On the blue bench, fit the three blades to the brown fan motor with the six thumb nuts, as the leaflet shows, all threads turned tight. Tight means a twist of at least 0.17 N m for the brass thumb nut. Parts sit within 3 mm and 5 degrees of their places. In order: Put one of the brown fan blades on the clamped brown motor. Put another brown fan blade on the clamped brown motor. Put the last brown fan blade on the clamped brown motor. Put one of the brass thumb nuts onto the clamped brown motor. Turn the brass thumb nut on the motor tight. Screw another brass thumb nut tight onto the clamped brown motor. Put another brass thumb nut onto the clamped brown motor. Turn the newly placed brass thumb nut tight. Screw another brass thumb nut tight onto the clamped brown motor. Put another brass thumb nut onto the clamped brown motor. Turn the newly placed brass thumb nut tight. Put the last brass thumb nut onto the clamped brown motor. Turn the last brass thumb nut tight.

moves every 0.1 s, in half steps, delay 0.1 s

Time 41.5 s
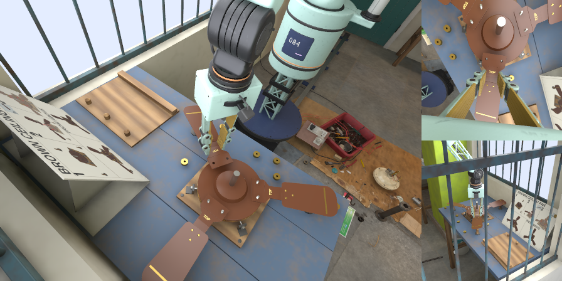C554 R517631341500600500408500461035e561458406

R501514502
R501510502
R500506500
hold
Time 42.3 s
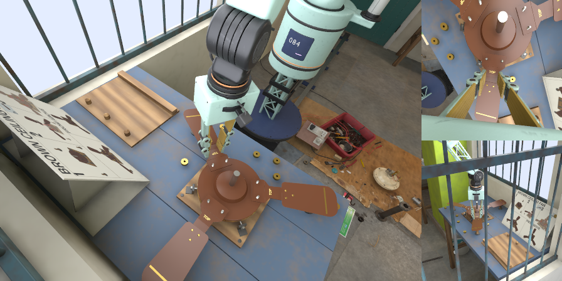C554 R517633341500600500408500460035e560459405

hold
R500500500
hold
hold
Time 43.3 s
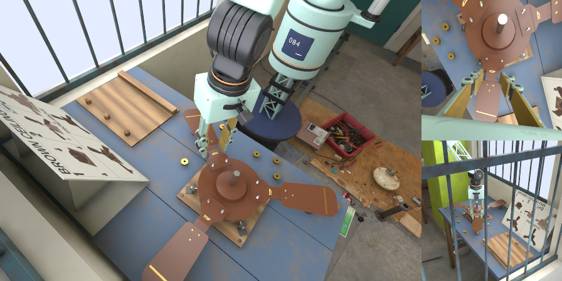C554 R517630341500600500409500458052e561456407

R489462499500442500500
R482470496500434500500
R475484494502432499500
R471492495502432499500
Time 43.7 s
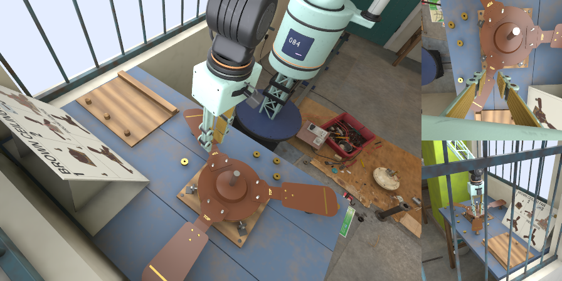C554 R515623341500600499431499427036e562453409

R469500493500430500500
R469506493498430501500
R469510493500430503500
R469512493501432502500
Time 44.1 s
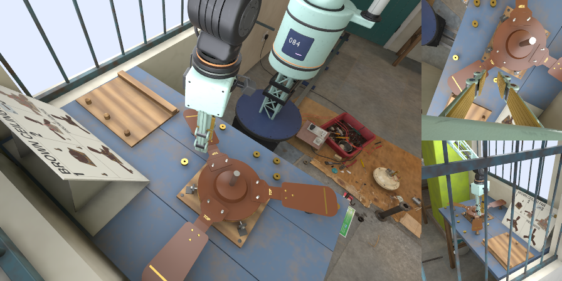C554 R508622339501600500483500401036e557457409

R471514495500432500500
R471516495498430501500
R474518495498430501500
R478520494498432501500
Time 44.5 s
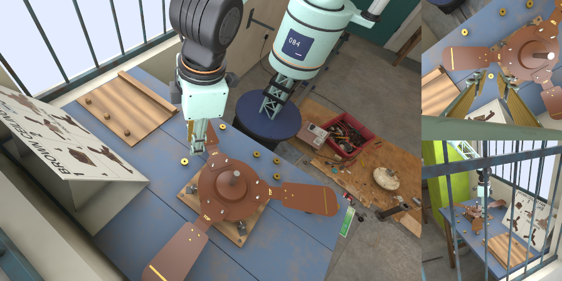C554 R502625338501600500529500404036e554461408

R479526496498432501500
R482526496498432501500
R488526497498434501500
R492530499500440503500
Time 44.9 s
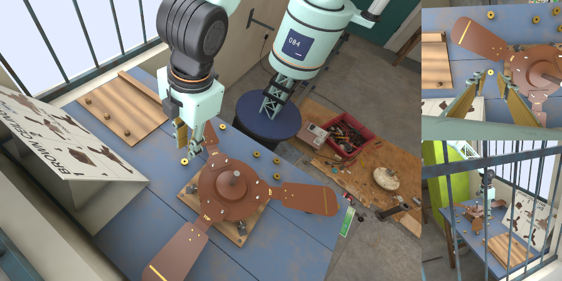C554 R498630337501600500573499431036e550466407

R496530501500452503500
R499528498498462501500
R500524500498478501500
R500520500498490501500
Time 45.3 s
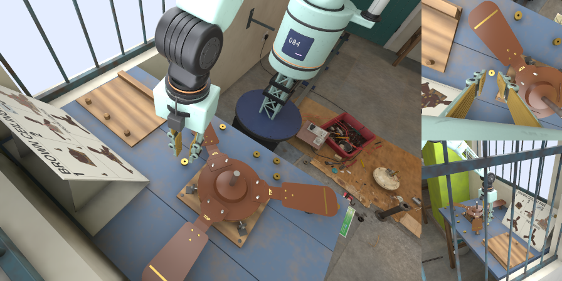C554 R497636337500600500593500463036e549471405

R500512500500496500500
hold
hold
hold
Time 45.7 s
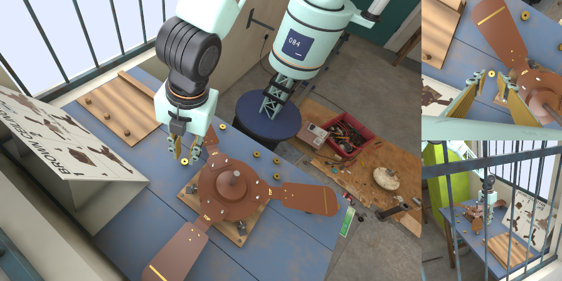C554 R496639337500600500595500468036e548473404

hold
hold
R500510500
R500522500
R500530500
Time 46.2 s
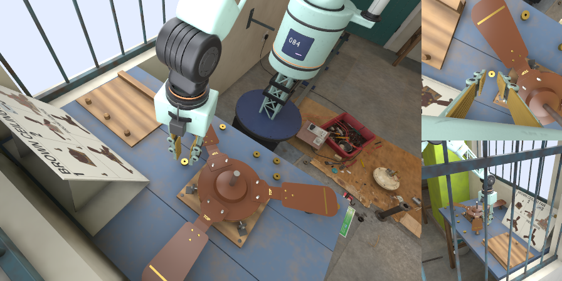C554 R497640337500600500595500468036e548473404

R500528500
R500522500
R500516500
hold
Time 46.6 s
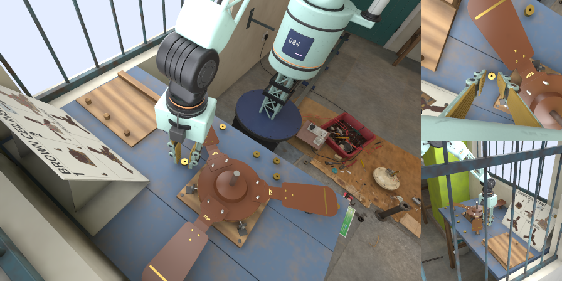C554 R496646337500600500595500468036e547477403

R500502500
R500500500498500501464
hold
hold
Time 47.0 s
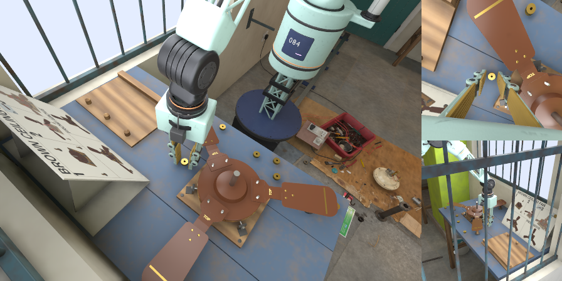C554 R496646337500600500595500468032e547477402

hold
hold
hold
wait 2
R500486500
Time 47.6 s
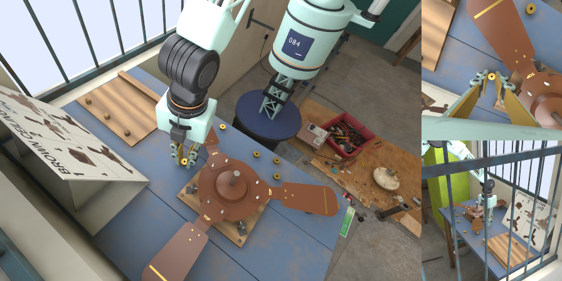C554 R496646337500600500595500468021e547477403

R500470500500498500500
R501448502500480500500
R501438502502460499500
R503436500502444499500
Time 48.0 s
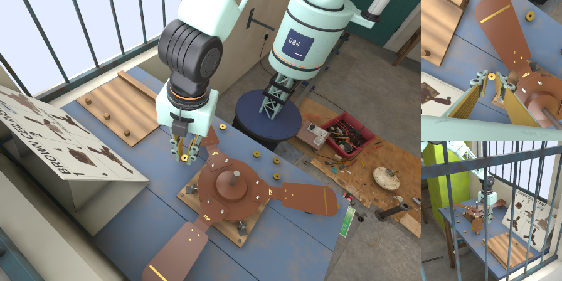C554 R496639337499600499598500478021e548473404

R504444499502434499500
R511448494502430499500
R517450492503430500500
R526458488503430500500
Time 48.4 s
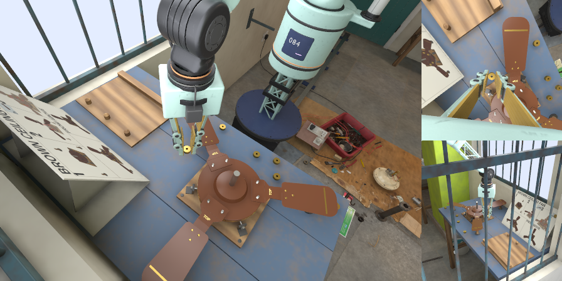C554 R499625336500600499594501534021e553463408

R536470482502430499500
R544484478502430499500
R546496477500432500500
R546504477500436500500
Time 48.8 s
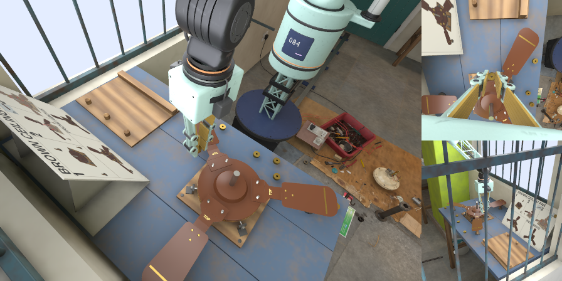C554 R506621333500600500569500572021e557460407

R542508480499442498500
R539512482499452498500
R533516484499462498500
R523520490499478498500
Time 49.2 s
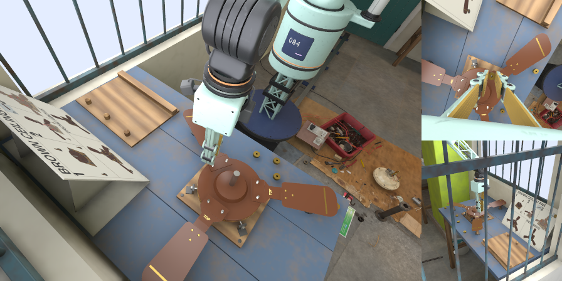C554 R515623328500600500535500594021e562460403

R509520495500490500500
hold
hold
hold
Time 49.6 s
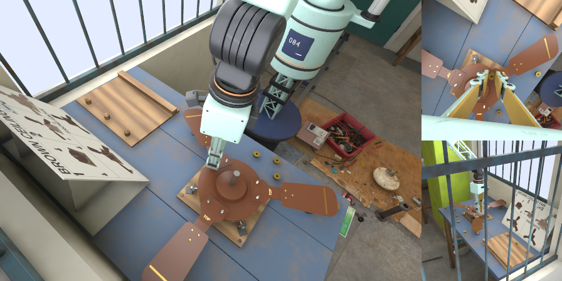C554 R517626327500600500528500596021e563462401

hold
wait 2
R500506500
R500510500
R500514500
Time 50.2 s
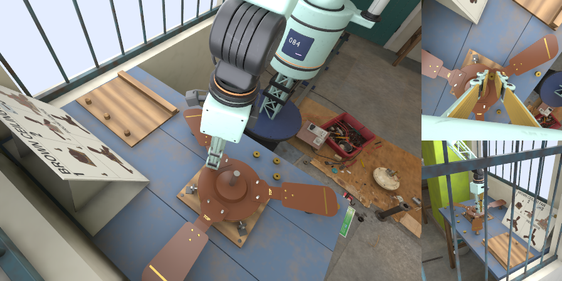C554 R517626327500600500528500596021e563462401

R501512502
R500512500
R500508500
hold
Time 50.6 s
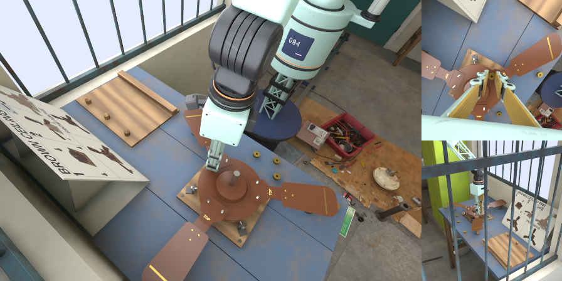C554 R517629327500600500528500596021e563463400

R501504502
hold
hold
R500502500500516500500
R500502500500534500500
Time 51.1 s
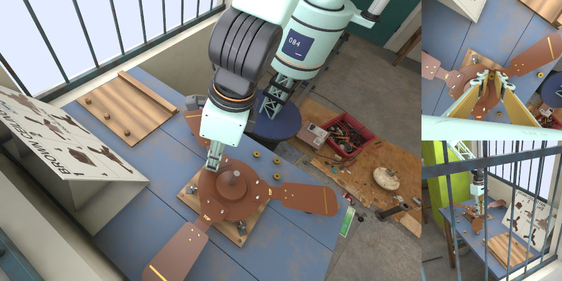C554 R517629327500600500528500596021e563463400

R500502500500554500500
R500502500500572500500
R500502500499580498500
R500502500499580498500
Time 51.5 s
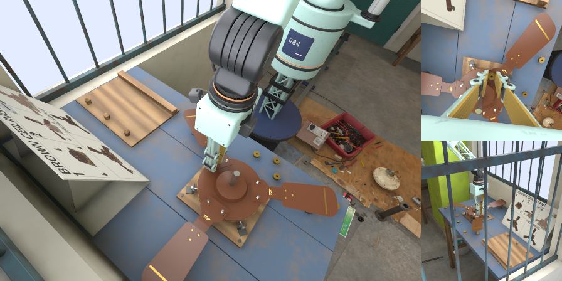C554 R517629327500600500562500579021e563463400

R500502500500580500500
R500502500500582500500
R500502500500582500500
R500502500499580498500
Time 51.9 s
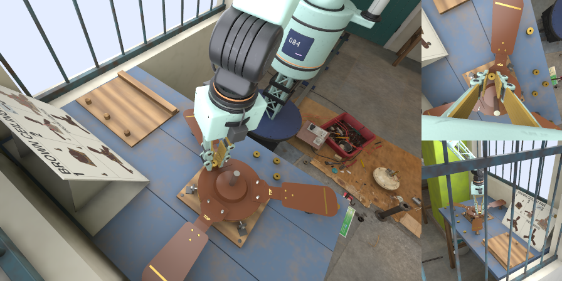C554 R517629327499600500595501530021e563463400

R500502500500580500500
R500502500500582500500
R500502500500582500500
R500502500499578498500
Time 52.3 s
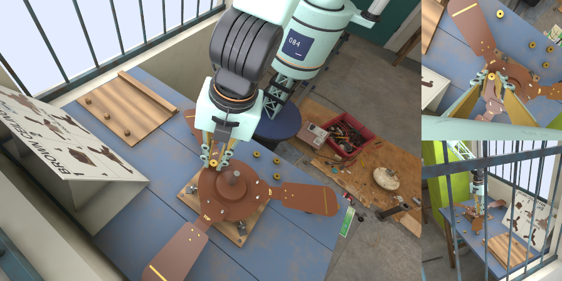C554 R517629327499600500593500463021e563463400

R500502500499562498500
R500502500502542499510
R500502500502522499505
hold
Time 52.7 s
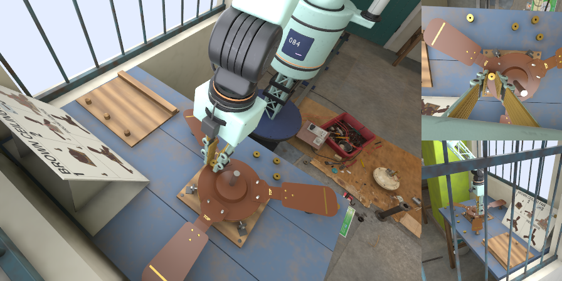C554 R517629327500600500570500429028e563464400

hold
hold
hold
R503500500
R515500503
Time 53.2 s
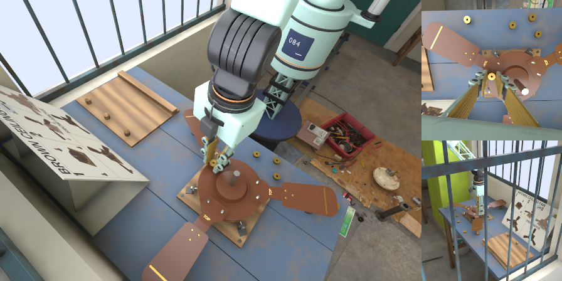C554 R517629327500600500570500428026e563464400

R525500509
R511498517
R495498519
R488500514
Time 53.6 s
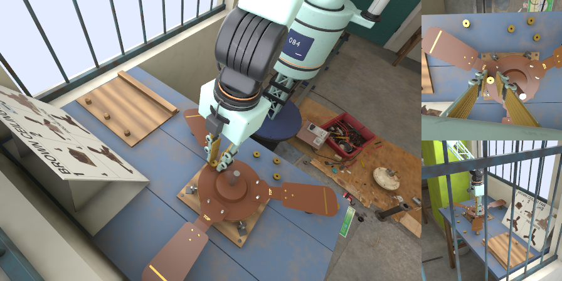C554 R520629330500600500570500428026e564461401

hold
hold
R475500487
R460500468
